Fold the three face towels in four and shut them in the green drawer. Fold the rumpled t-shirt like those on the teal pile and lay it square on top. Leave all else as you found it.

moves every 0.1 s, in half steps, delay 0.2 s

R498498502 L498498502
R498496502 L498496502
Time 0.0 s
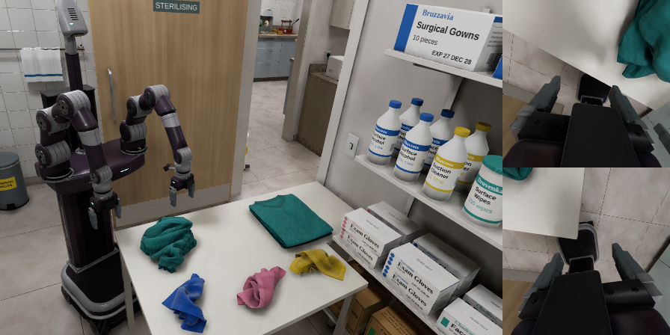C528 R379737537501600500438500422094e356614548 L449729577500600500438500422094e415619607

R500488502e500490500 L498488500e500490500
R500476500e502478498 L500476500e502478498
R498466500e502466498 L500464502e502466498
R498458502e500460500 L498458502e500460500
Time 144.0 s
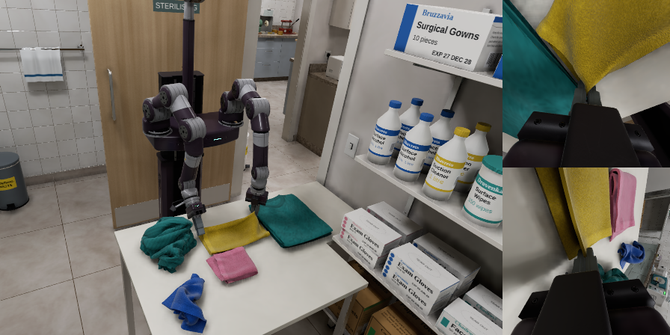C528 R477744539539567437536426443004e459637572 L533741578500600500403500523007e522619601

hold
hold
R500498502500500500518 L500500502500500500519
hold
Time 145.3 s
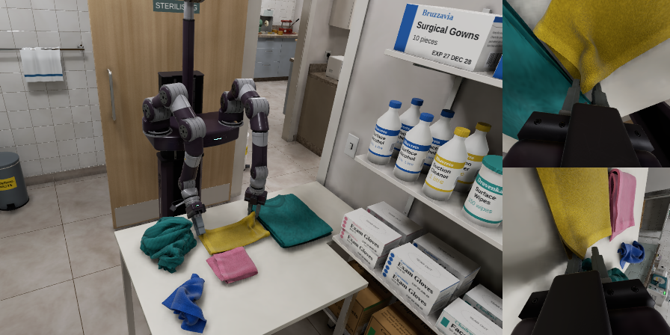C528 R477744540539567437536426443022e459636572 L532740578500600500403500523026e522618601

R485486528 L497478504
R487476528500502500500 L498470500500494500500
R492464523 L499460496500488500500
R499446518 L498450489500480498500
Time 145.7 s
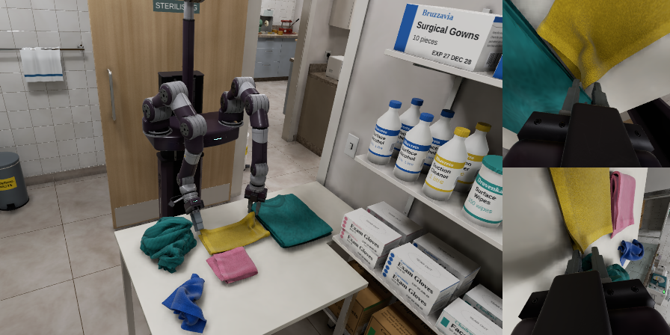C528 R474740545539567437535426443022e460634575 L531736578500600500402500521026e521613602

R501434516 L497446481500476498500
R500436510 L500458480500474500500
R500444502500500500500 L503472482500472500500
R500450498502500500500 L507480483500470500500
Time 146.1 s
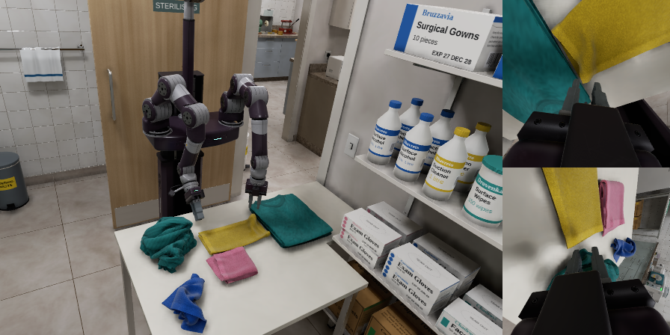C528 R474729549538567437535426443022e461624578 L531726575501600500400501507026e519607603

R501454496 L507484483500470500500
R501456494502500502500 L507486485500470500500
R501456494 L507486485500470500500
R501456496502500500500 L507488485500470500500
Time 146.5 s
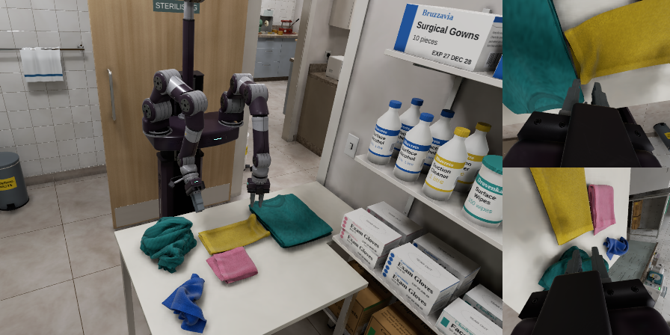C528 R474718548538569438536427441022e458609580 L533722571501600500402501482026e519604603

R501458496502500500500 L507490483500470500500
R499460494502500502500 L509488483500470500500
R499462494502500502500 L509488483500470500500
R499468496502500500500 L506490489500476500500
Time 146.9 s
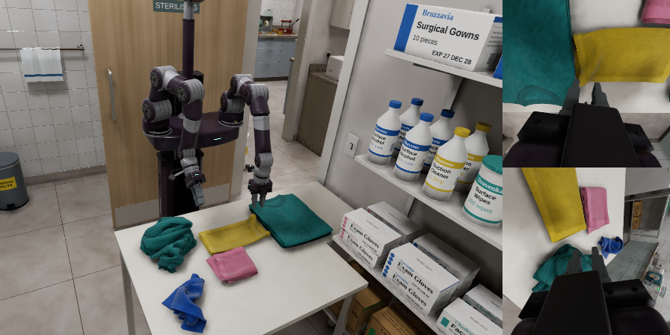C528 R474709547537570439537428441022e455602581 L535720567500600500407500462026e519605603

R498476498 L503492493498484500500
R500486500 L501494496
hold
hold
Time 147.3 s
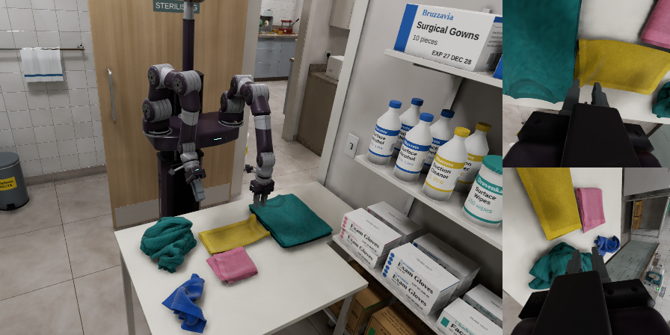C528 R474703546537571440537429440022e451594582 L536718565500600500415500448026e520604603

hold
L498512502500500500512
L496526501
L494538499
L494548497
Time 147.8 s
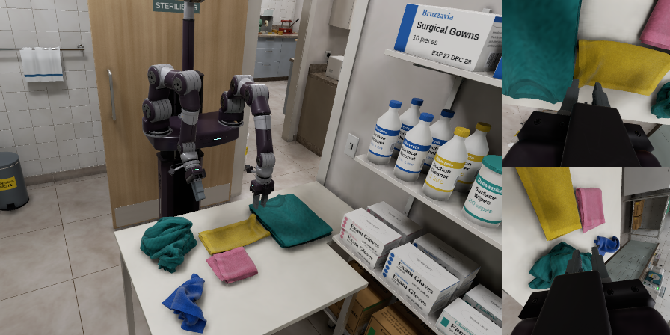C528 R474703546537571440537429440022e451594582 L536719565500600500415500448038e520605602

L494552499
L494550499
L496538499
L498526500
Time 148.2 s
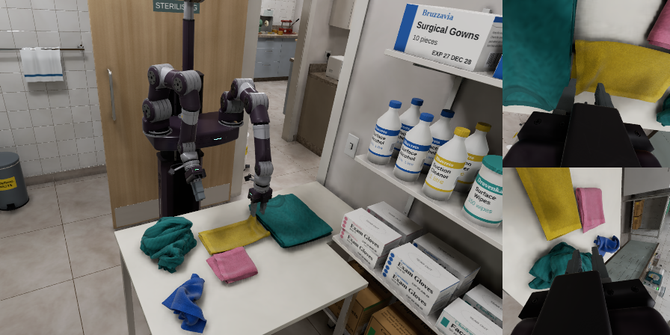C528 R474703546537571440537429440022e451594582 L535731564500600500415500448038e520616598

L498512502
hold
hold
L498508502500498500500
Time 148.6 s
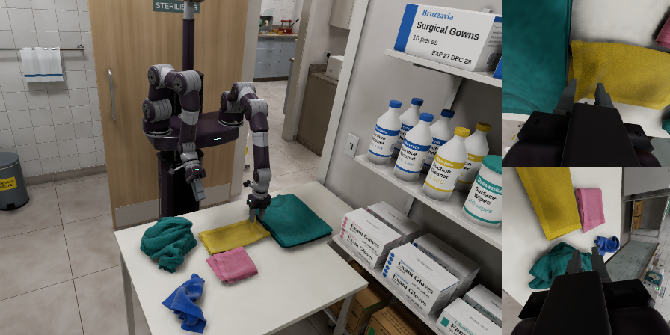C528 R474703546537571440537429440022e451594582 L534736564500600500415500448038e520619597

L496520501
L493532503
L493536503
L495532503
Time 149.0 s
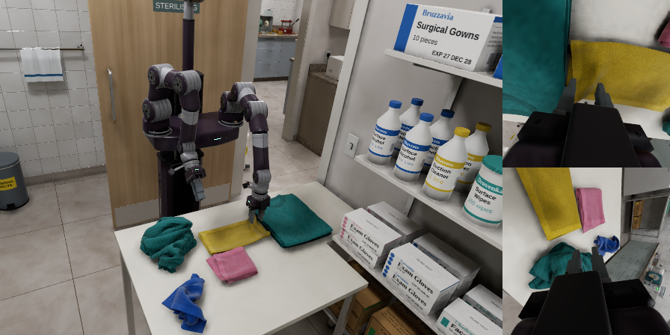C528 R474703546537571440537429440022e451594582 L534738564500600500415500447038e520621597

L495520503
L495510503
L498502502
hold
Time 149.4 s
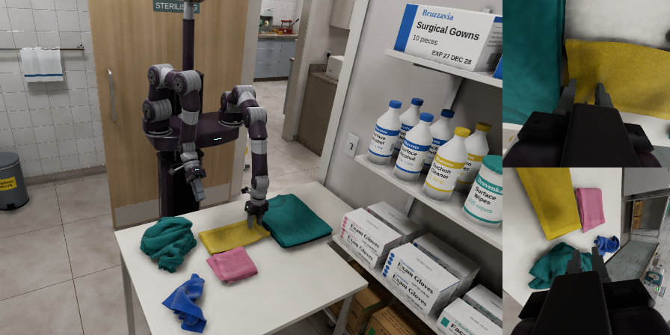C528 R474703546537571440537429440022e451594582 L533746564500600500415500447038e520628596

hold
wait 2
L500502502
L500508502
L500510502
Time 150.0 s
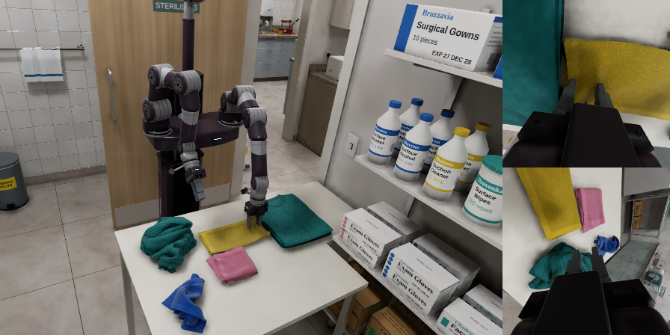C528 R474703546537571440537429440022e451594582 L533746564500600500415500447038e520628596

L500510502
L500508502
L500508502
L500510502
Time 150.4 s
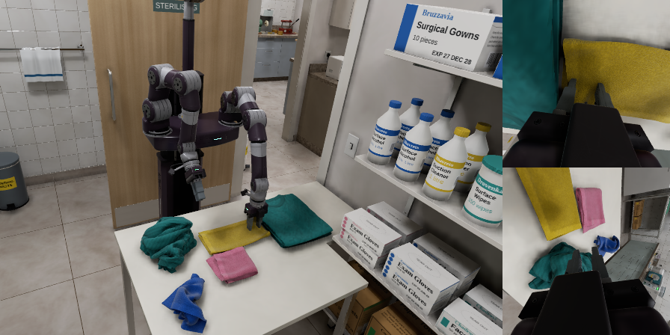C528 R474703546537571440537429440022e451594582 L533748564500600500415500447038e520630596

L500512502
L500498502
hold
hold
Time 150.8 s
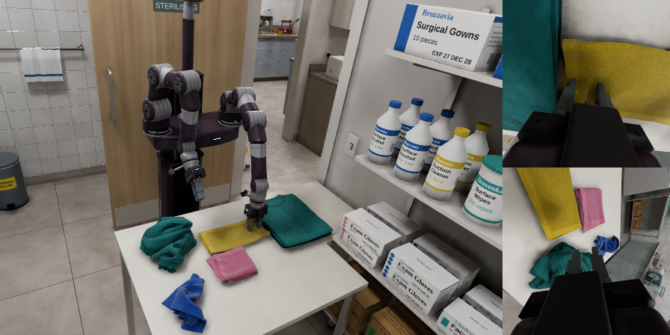C528 R474703546537571440537429440022e451594582 L533749564500600500415500447038e520630596

hold
hold
hold
L498500502500500500490
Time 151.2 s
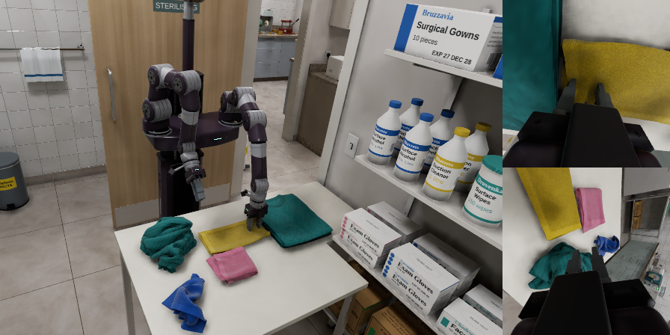C528 R474703546537571440537429440022e451594582 L533749564500600500415500447038e520630596

L498502502500500500490
L498504502500500500490
L500504502500500500490
L499504504500500500491
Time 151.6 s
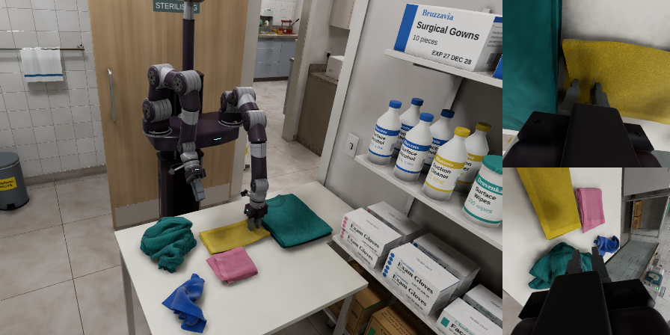C528 R474703546537571440537429440022e451594582 L533749564500600500415500447018e520631595

L499504504500500500491
L497504504500500500495
L497504504502502500495
hold
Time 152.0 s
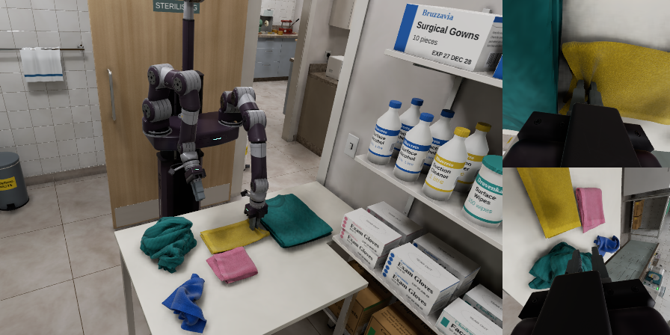C528 R474703546537571440537429440022e451594582 L533749564500600500415500447008e520630596

L499504504500500500500
hold
hold
hold
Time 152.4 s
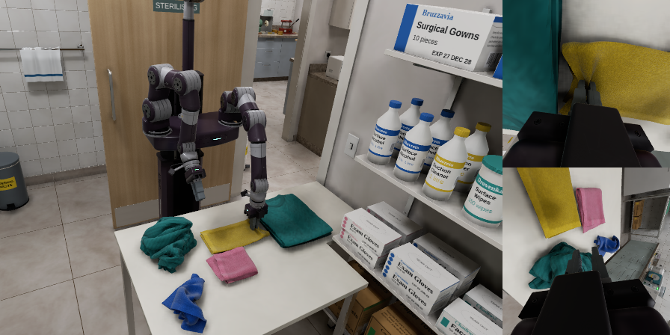C528 R474703546537571440537429440022e451594582 L533749564500600500415500447008e520631595

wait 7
L495496503
L494484501
L492470499
L490460498500502502500
L487460495
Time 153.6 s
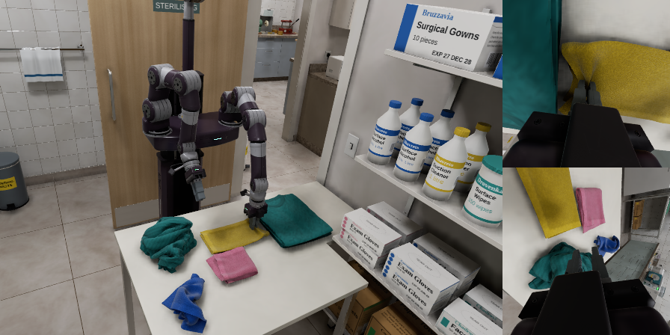C528 R474703546537571440537429440022e451594582 L532747564500600500415500447008e519627596

L483462493
L479464490
L476468487
L475468483
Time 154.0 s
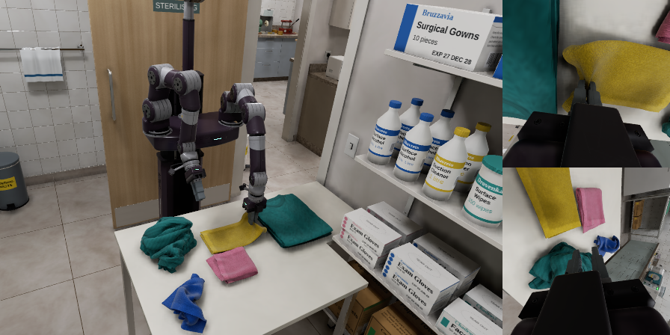C528 R474703546537571440537429440022e451594582 L529738562500600500415500448008e517620596

L474470485
L478476488
L485482493
hold
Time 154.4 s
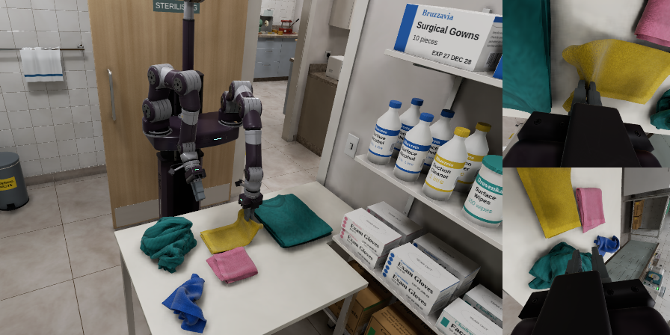C528 R474703546537571440537429440022e451594582 L524732559500600500415500448008e513616595

L498496502
hold
hold
hold
R489496496 L494496497
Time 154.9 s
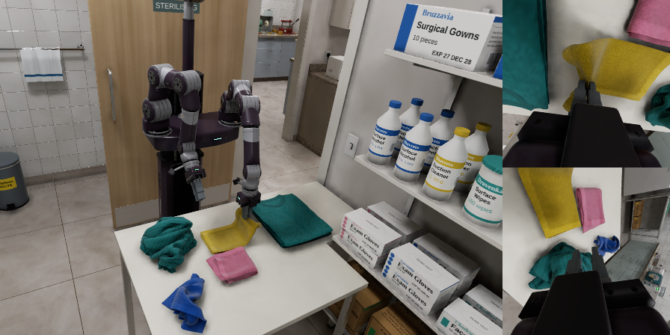C528 R474703546537571440537429440022e451594582 L523730558499600500415500448008e512615596

R478494490 L489492494
R465494481 L483488491
R458492476 L479484490
R454492475 L478484488500502498500
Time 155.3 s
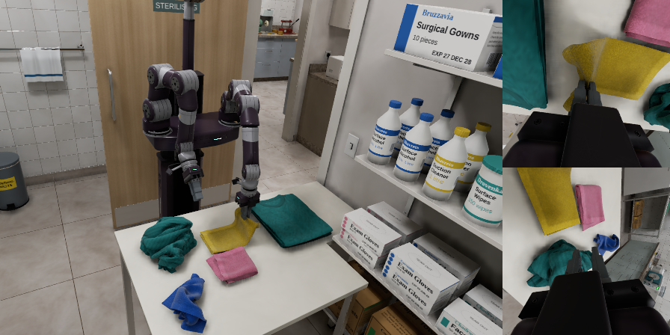C528 R471703544537571440537429440022e449593581 L521730557499600500415500448008e512615595

R454490475 L478486488
R456492475 L478488488500500500500
R456494475 L476490487
R456496475 L472496485
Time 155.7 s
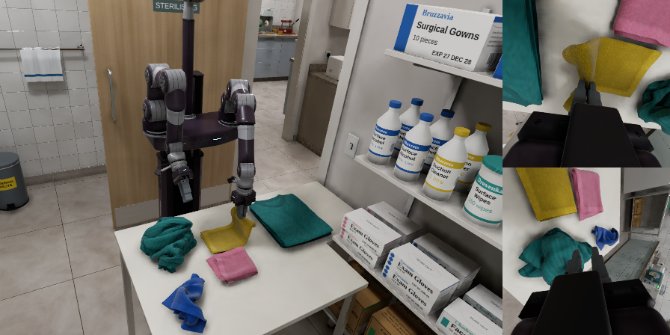C528 R461701538537571440537429440022e440592575 L516727554500600500414500448008e508614595

R452498475 L469502480
R450498474500500500500 L464508477
R450498476 L458514476
R455498479 L458520476
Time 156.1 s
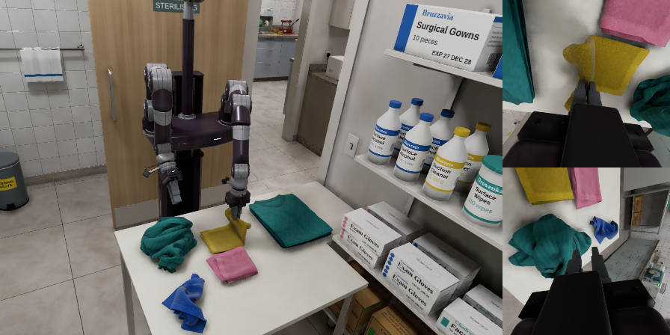C528 R449701531537571440537429440022e427591569 L509727549500600501415500448008e503616592

R462498485 L460522476
R471498491 L465526481
R479498494 L468532484
R482498497 L470538484
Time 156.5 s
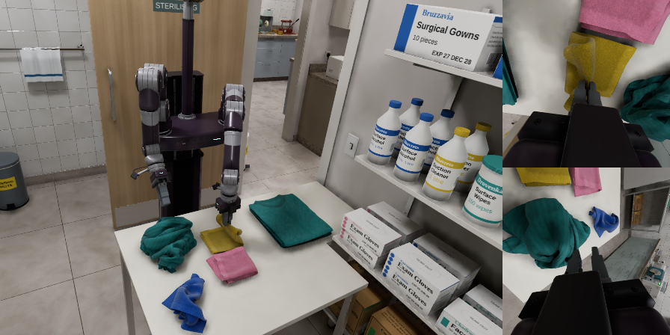C528 R441701527537571440537429440022e420591567 L501731544500600501415501448008e499621590

R486498497 L472538485
R490498500 L478530490
R492498500 L485522495
hold
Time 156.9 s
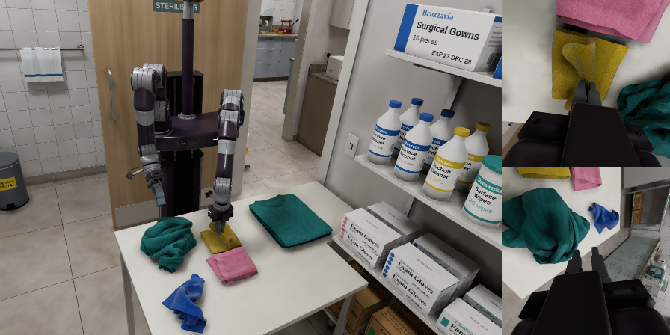C528 R437701526537571440537429440022e415591566 L494740540500600501415501448008e494633588

R500498502
L500498502
hold
hold
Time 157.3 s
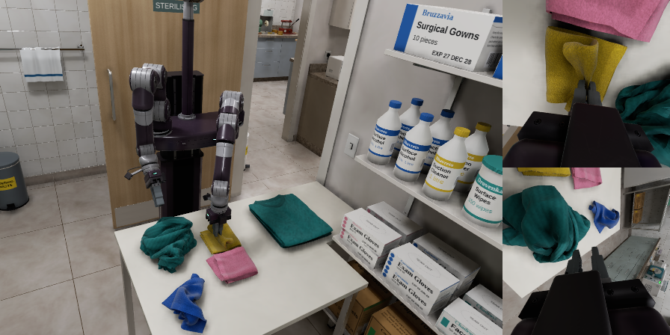C528 R436701526537571440537429440022e415591566 L493742539500600500415500448007e493634588

L502496502500500500540
L502494502500500500540
L502492502498500500540
L502492502498500500540
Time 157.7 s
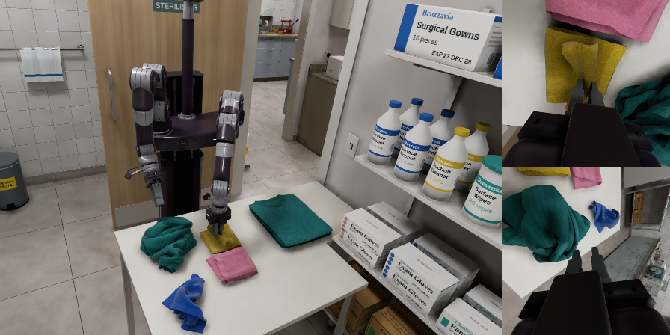C528 R436701526537571440537429440022e415591566 L493741539500600501415500448044e493634588

L502494502500500500540
L502498502500500500516
L500498502
hold
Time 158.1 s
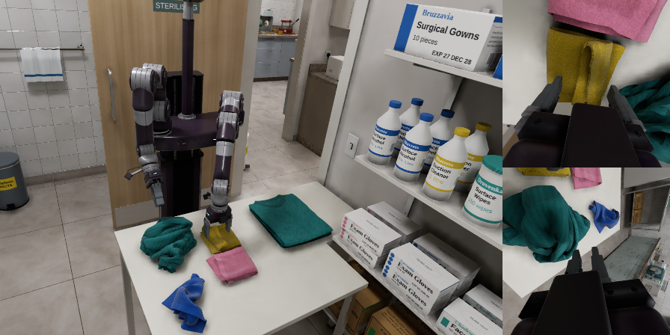C528 R436701526537571440537429440022e415591566 L493741539500600500415500448094e493633588

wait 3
L502498502
hold
L502498502
hold
hold
L507492507500500500460
L512486512500500500460
L515478517500500502460
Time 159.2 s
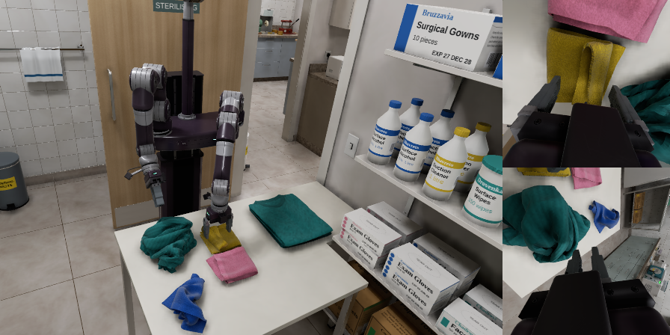C528 R436701526537571440537429440022e415591566 L494740539500600500415500448088e493632588

L519474520500498502460
L522474522500498500460
L520480524500500500482
L520492526
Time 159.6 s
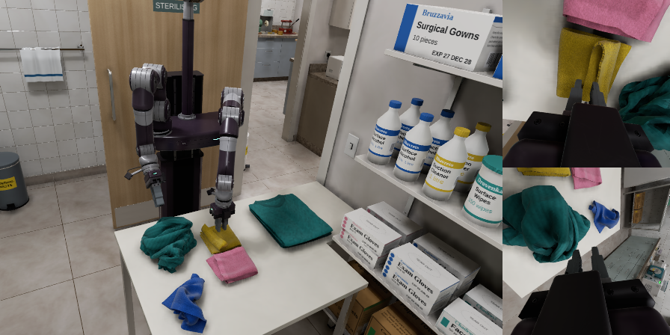C528 R437701526537571440537429440022e415591566 L498735543500600499415500447006e496625589

L520502526
L514506521
L509506516
L504504511
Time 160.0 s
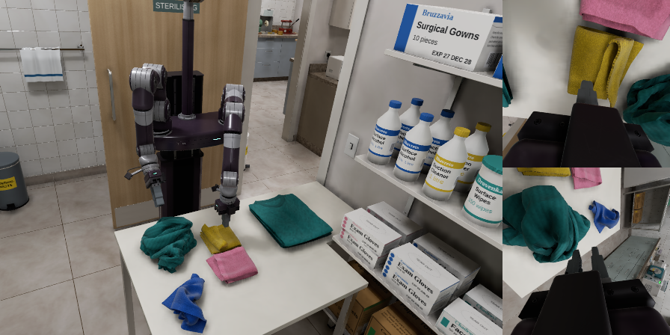C528 R436701526537571440537429440022e414591566 L501735548500600500415499447000e499623591

hold
L502498502
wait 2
L500506502
L498516502
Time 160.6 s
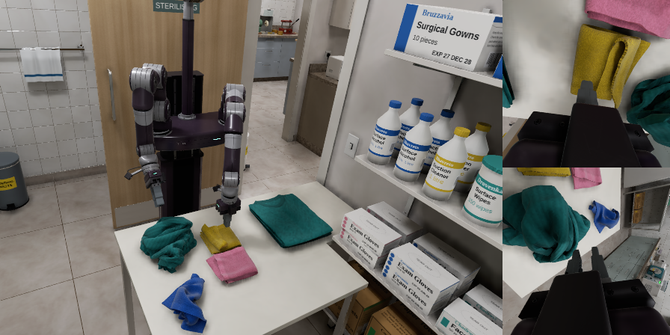C528 R436701526537571440537429440022e414591566 L502736549500600500415500447000e499623591

L498526500
L498534500
L498532500500500500500
L496524499
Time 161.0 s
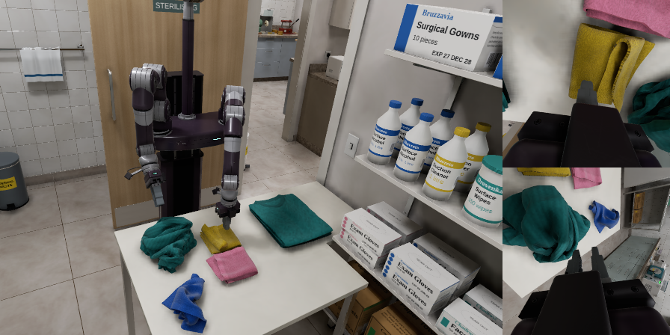C528 R436701526537571440537429440022e414591566 L502742548500600500415500447000e499628590

L492512499
L487502495
L481500490
L478500488
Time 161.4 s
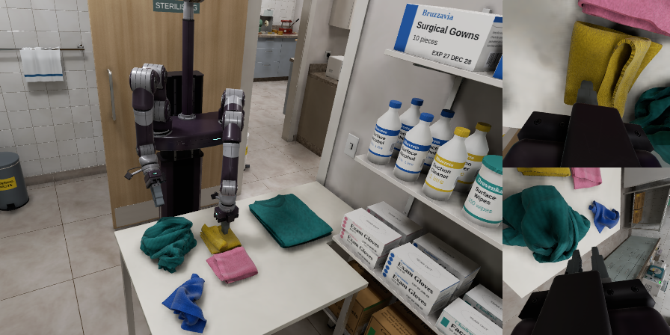C528 R437701526537571440537429440022e414591566 L500745547500600500415500447000e498632589

L476498487
L474498487
L474498487
L476498487
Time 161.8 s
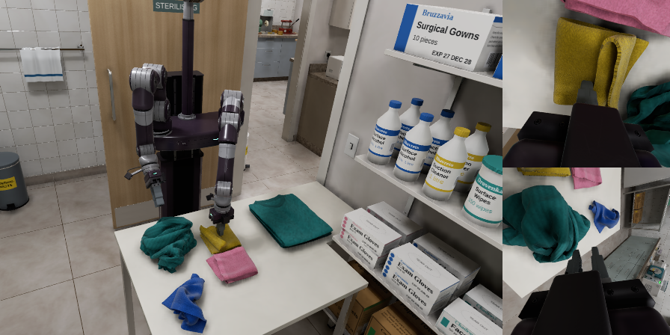C528 R436701526537571440537429440022e414591566 L495745545500600500415500447000e495634589

L478496488
L478496488
L480496486
L480494486
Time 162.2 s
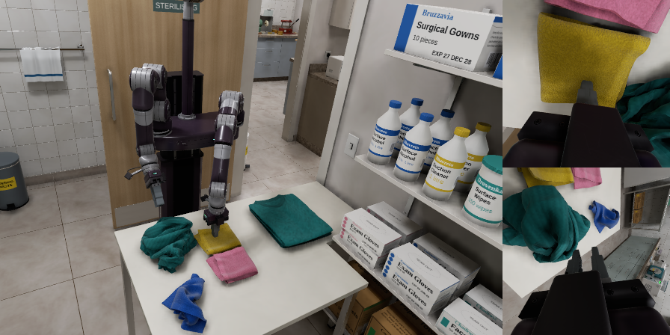C528 R436701526537571440537429440022e415591566 L489745541500600500415500447000e491636588

L480492488
L478492488
L478488486
L478486486
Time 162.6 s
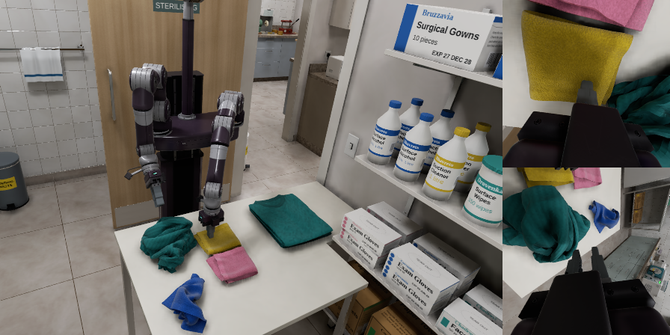C528 R436701526537571440537429440022e415591566 L484744537500600500415500447000e488638587

L480480486
L484474489
L491466494
L502458500
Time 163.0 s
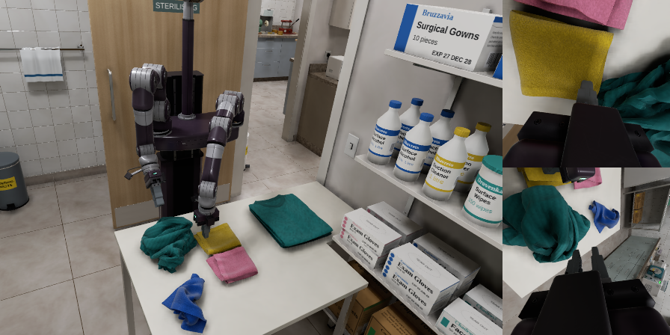C528 R436701526537571440537429440022e415591566 L480741534500600500415500447000e486639587

L511450508
L517444509
L522450512
L530460516
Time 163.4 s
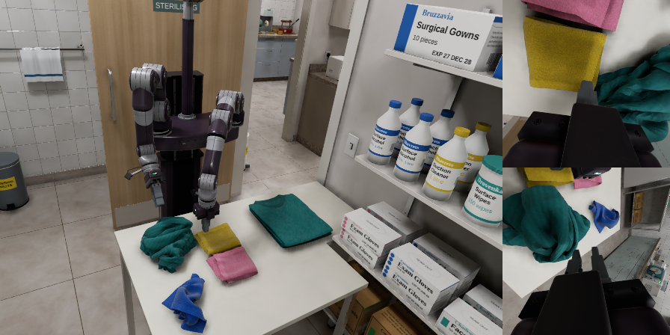C528 R436701526537571440537429440022e415591566 L482730534500600500415499447000e487628588

L541472522
L552478526
L563482532
L565484533
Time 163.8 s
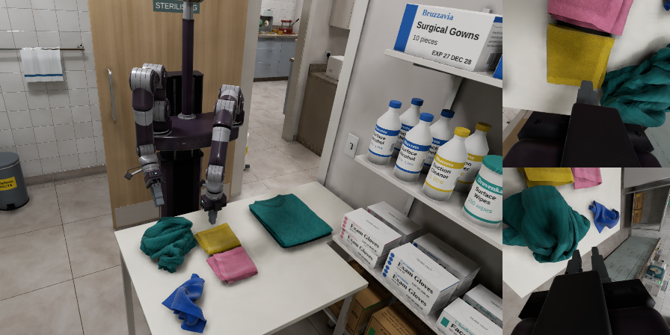C528 R436701526537571440537429440022e415591566 L488724538499600500415499447000e490621589

L552488526
L535492519
L516496511
L505496505
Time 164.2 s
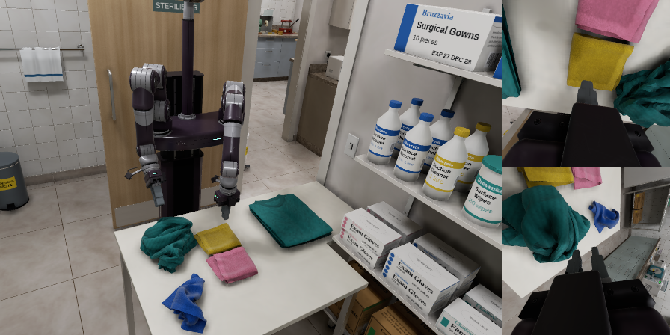C528 R437701526537571440537429440022e414591566 L501721543499600500415499447000e497614592

hold
hold
L503508505500502500540
L509520508500504500540
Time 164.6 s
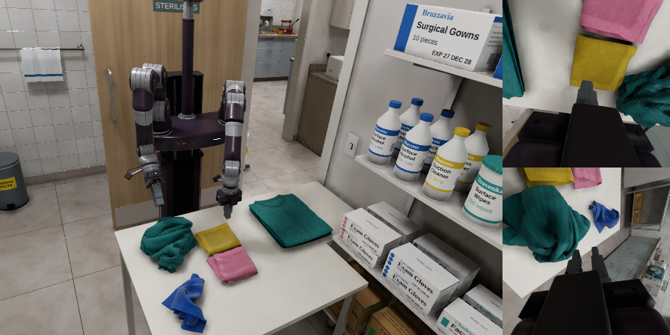C528 R436701526537571440537429440022e414591566 L502721544500600500415500447000e499613592

L513530508500504500531
L512538510500506500500
L512540510500506500500
L514538513498506498500
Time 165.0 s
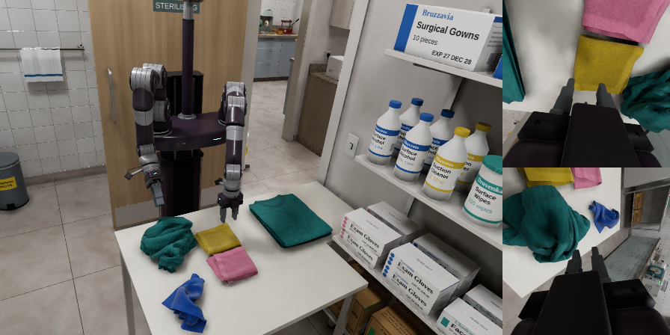C528 R436701526537571440537429440022e415591566 L504726545500600500414500450044e500616591

L512530510498506498500
L509520508
hold
hold
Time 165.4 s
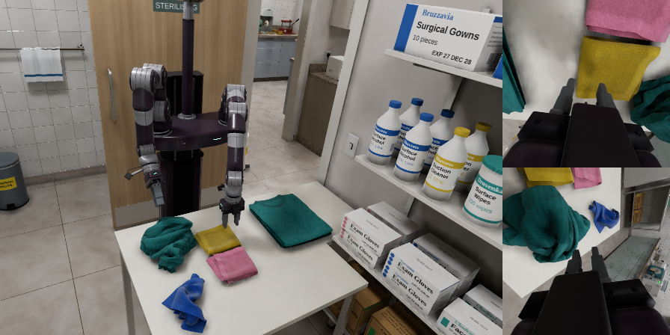C528 R436701526537571440537429440022e414591566 L506734547501600500411501454044e501622591

L500498502
hold
L502500502
L502506502
L502516502500500502500
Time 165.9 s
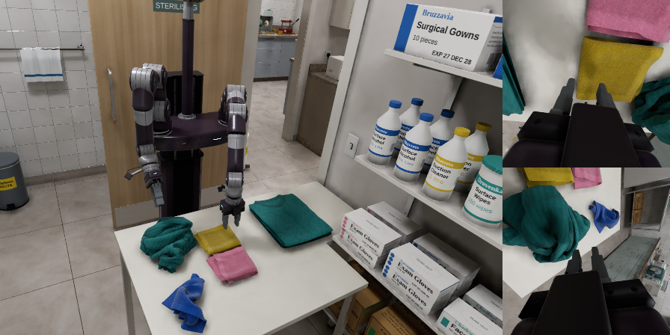C528 R436701526537571440537429440022e414591566 L507735547501600500411501454044e501623590

L504528503
L504534503
L502528502
L501518504
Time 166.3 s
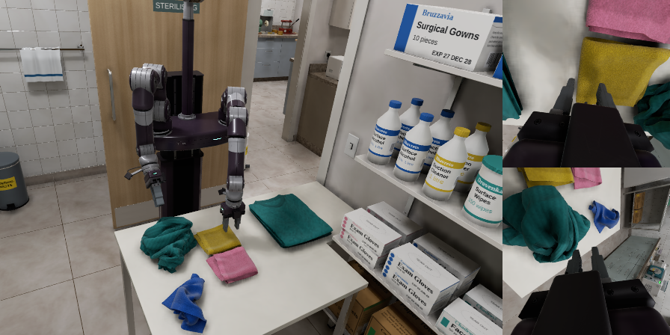C528 R436701526537571440537429440022e414591566 L507740547500600500411500454044e502627590

L501508504
hold
hold
L500500502
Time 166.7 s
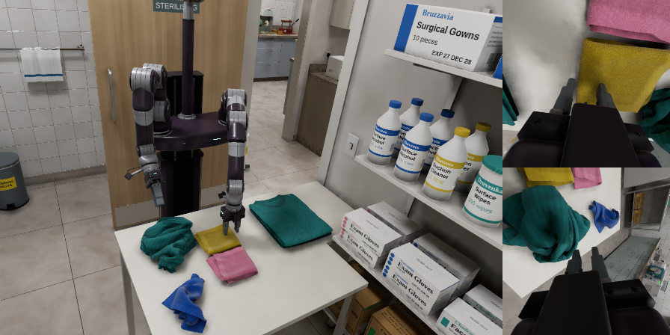C528 R436701526537571440537429440022e414591566 L507743547500600500411500454044e502631589

L500504502
L502508502
L502508502
L500508502
L500508502
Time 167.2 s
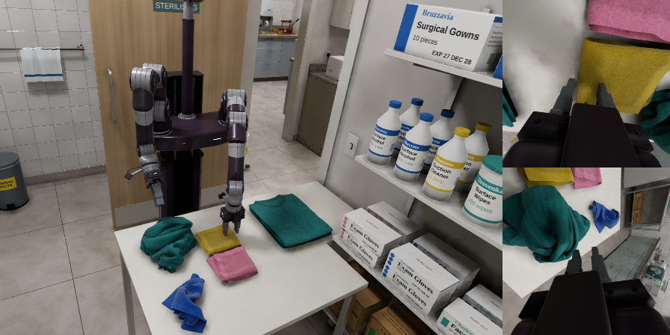C528 R436701526537571440537429440022e414591566 L507745547500600500411500454044e502633589

L500508502
L502510502
L502510502
L500510502
